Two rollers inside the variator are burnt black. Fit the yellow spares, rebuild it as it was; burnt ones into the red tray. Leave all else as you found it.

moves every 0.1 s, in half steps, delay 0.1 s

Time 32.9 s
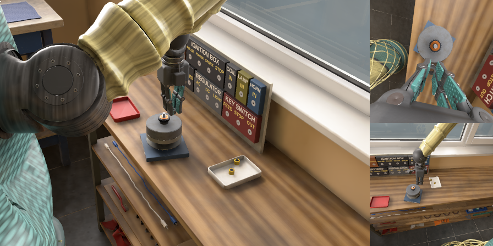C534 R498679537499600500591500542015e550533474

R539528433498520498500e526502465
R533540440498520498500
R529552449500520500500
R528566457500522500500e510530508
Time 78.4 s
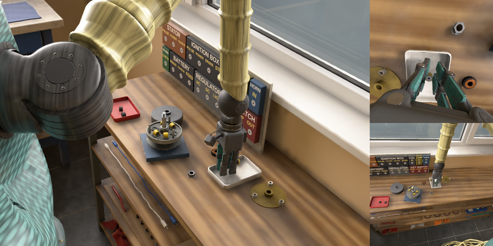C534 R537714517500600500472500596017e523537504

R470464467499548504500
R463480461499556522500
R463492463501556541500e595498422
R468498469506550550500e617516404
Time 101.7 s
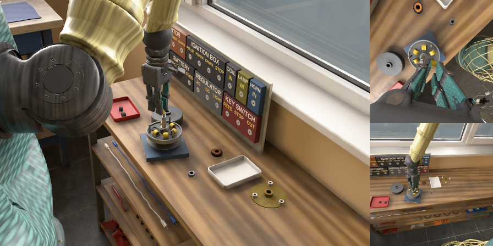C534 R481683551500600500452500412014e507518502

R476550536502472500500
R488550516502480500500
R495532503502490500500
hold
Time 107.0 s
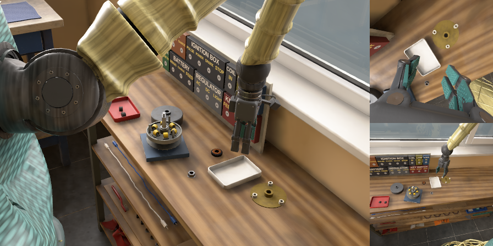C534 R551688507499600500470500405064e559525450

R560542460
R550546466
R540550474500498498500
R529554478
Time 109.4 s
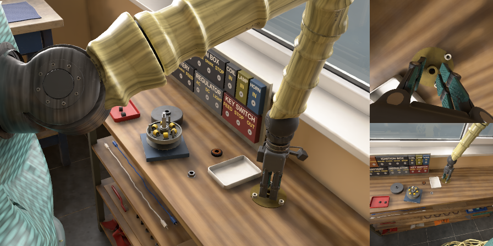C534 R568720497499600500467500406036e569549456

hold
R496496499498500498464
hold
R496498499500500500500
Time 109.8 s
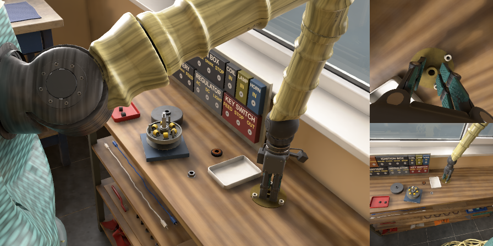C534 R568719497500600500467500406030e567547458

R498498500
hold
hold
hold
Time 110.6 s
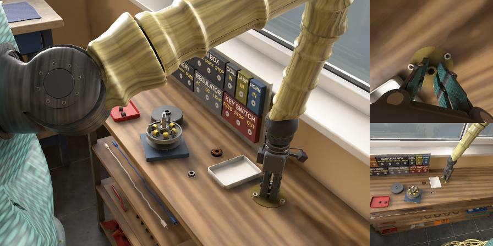C534 R568719497500600500467500406024e568548456

hold
hold
hold
R496468501e498476483
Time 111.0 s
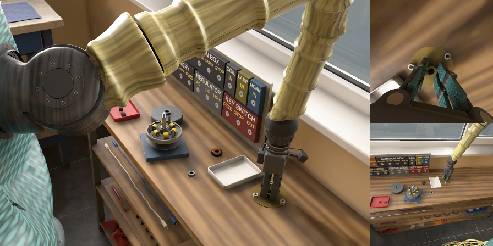C534 R568719497500600500467500406024e569549456

R493438505e495452468
R486422509
R477420511
R467424520
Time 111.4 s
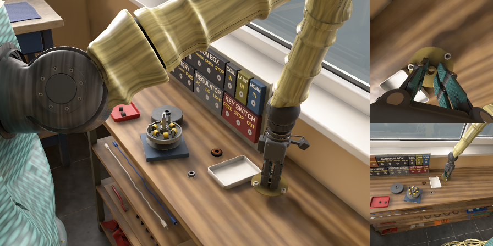C534 R566705498500600500467500406024e565536451

R460430526
R452436531e484466488
R445442535
R438450542
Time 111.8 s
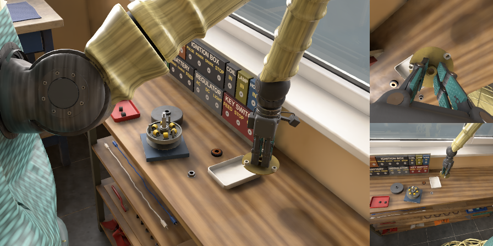C534 R556691504500600500467500406024e558525452

R430456550
R422464559
R415470562e466486546
R410478567e459488557
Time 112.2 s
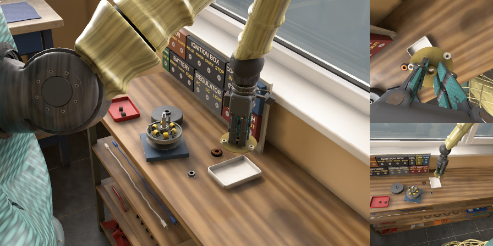C534 R539683517501600500467500406024e550519461

R405484570e451492567
R399488572e443494574
R394490573e439498575
R392494573e437504574
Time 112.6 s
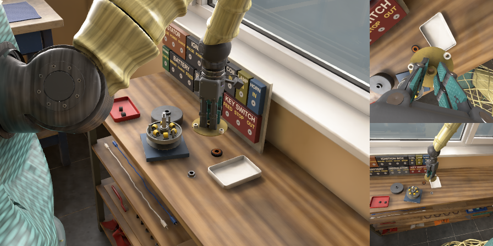C534 R517681532501600499467499406024e537518478

R396496574e435508572
R400498575e437510566
R405502570e442514561
R427510552e452516551
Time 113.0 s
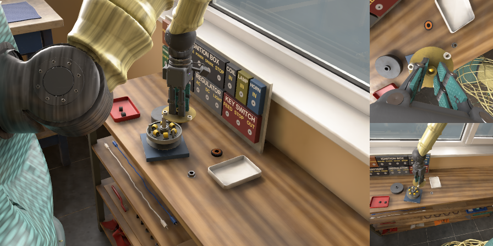C534 R495681548500600499467499406024e522520493

R450516532e467518538
R476510515e486512519
R495502505e497504505
Re502500498
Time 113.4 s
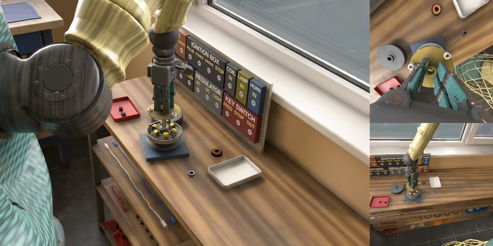C534 R488684552500600500467500406024e517522498

hold
R500500500
R500512500500502498500
R502526500
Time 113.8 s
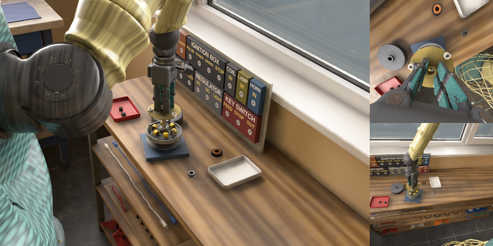C534 R488685552500600500466500406024e516523499

R500532500
R500532500
R500530500
R502528500
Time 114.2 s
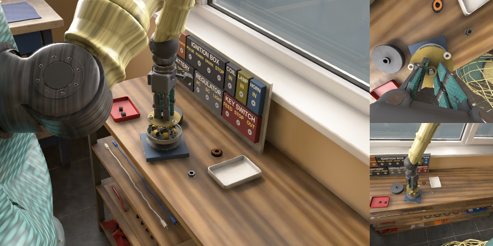C534 R488692552500600500466500406024e515526503

R502524498
R502516500
R502512500
R502514498e503514507
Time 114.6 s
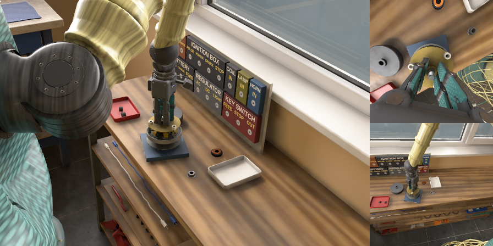C534 R488696552500600500466500406024e513530506

R502520498e500516508
R502524498e493516513
R502524498
hold
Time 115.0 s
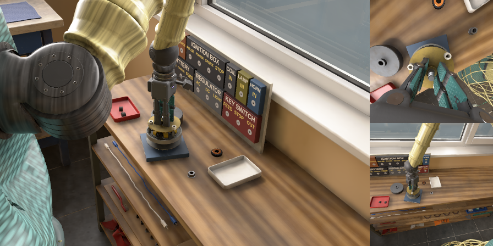C534 R488697552500600500466500406023e514530506

hold
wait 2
R502508498
R502496498500502500500
R502490498500508500500
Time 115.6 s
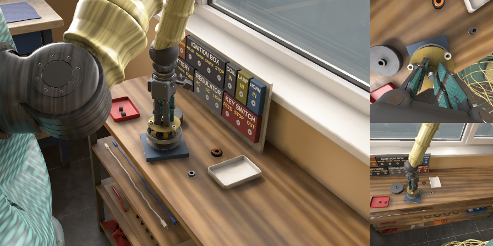C534 R488697552500600500466500406023e514530506

R502488500500512500500
hold
R502494498
hold
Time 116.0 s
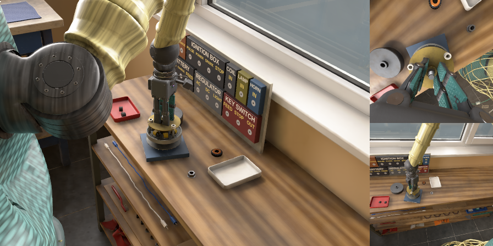C534 R488695552500600500461500408023e513529506

hold
R500500500
R500504500
R500508500
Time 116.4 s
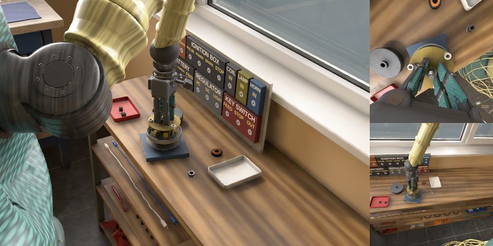C534 R488696552500600500461500408023e513529506

R500510500
R500510500
R500510498
R500508498
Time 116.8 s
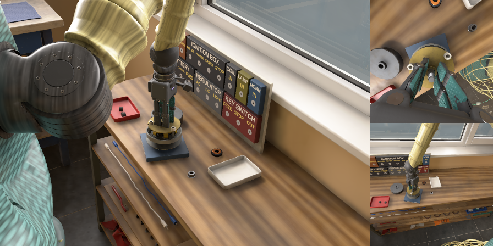C534 R488698552500600500461500408023e512531507

R500508500
R500506500
hold
hold
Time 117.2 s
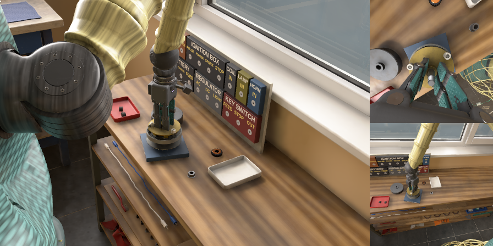C534 R488700552500600500461500408023e512532508

R500500500500500500513
R500498500
hold
R498494500
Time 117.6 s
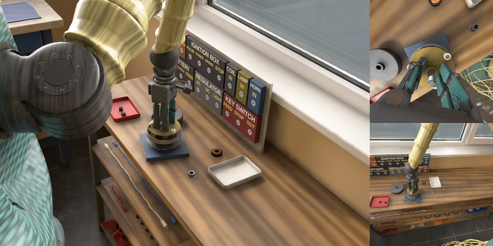C534 R488700553500600500461500408037e512532508

R498480498
R498462498
R498446500
R498440500
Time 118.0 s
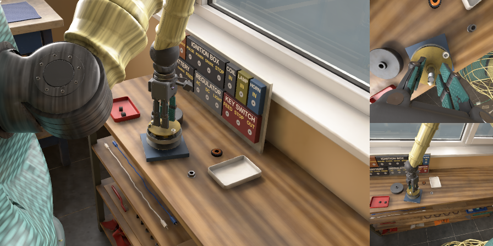C534 R488694552500600500461500408037e513527504

R498446500
R500462500
R500480500
hold
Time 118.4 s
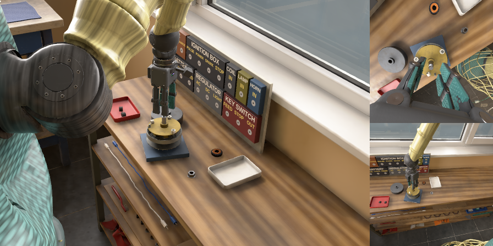C534 R488684552500600501461500408037e515521499

hold
hold
hold
R498472500500524500497e495480487
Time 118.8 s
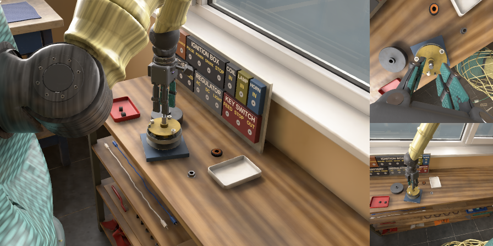C534 R488684552500600500461500408037e516521499

R498446500500550500500e483458476
R494432501500568500500e467444472
R490432500498578500500e454442478
R483446502498574500500e448450487
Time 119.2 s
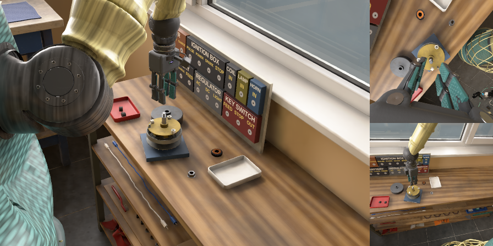C534 R487671552500600500423500437034e509510493

R475466503498568500500e441464500
R462486504498570500500e426474513
R450498504500576500500e413482524
R456512503500574500500e418494529
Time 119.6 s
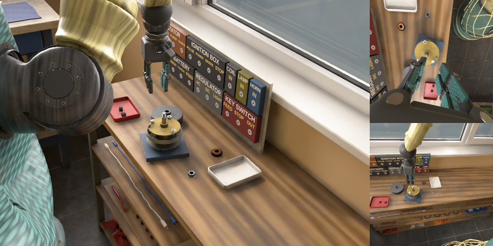C534 R481666553500600500402500479034e498504494

R471528502500570500500e431510534
R485546501498574500500e440524540
R493558503500580500500
R496566501500584500500
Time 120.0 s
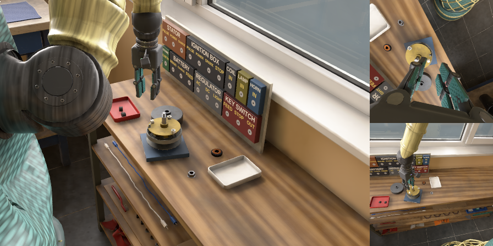C534 R475676553500600500410500543034e479508504

R496566499500582500500
R496562499500570500500
R500552500500552500500
R500530500500528500500
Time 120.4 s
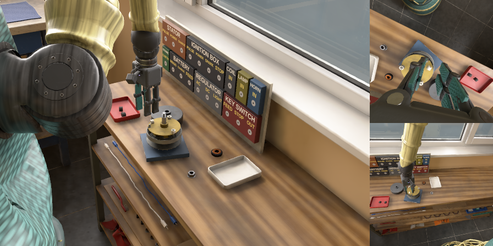C534 R475689553500600499444500583034e471518513

hold
hold
hold
R498518500500504500488
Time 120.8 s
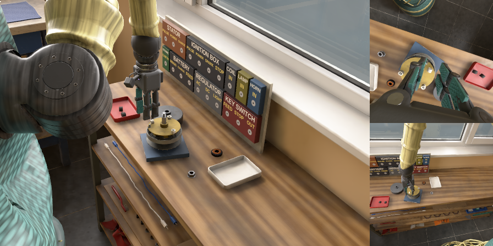C534 R475690553500600500447500585034e470519514

R498534500500508500500
R498534498
R500522500
R500516498
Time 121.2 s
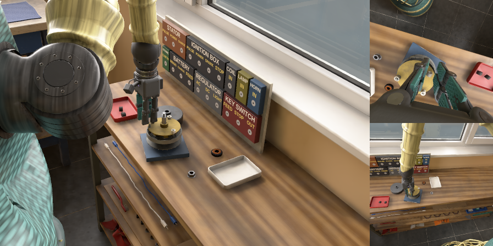C534 R475697553500600499450500587022e470524517

R500514498
R498510500
hold
hold
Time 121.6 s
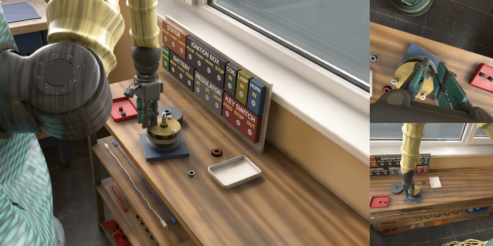C534 R475699553500600499450500587022e471526518

R500498498500500498491
R500500500
hold
hold
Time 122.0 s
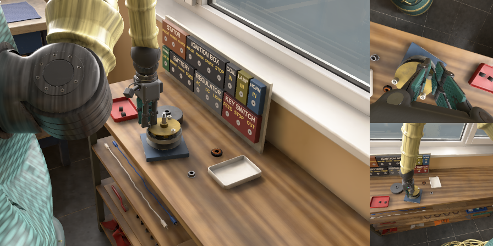C534 R474699553501600500450501587014e469526519

hold
hold
hold
hold
R500502500
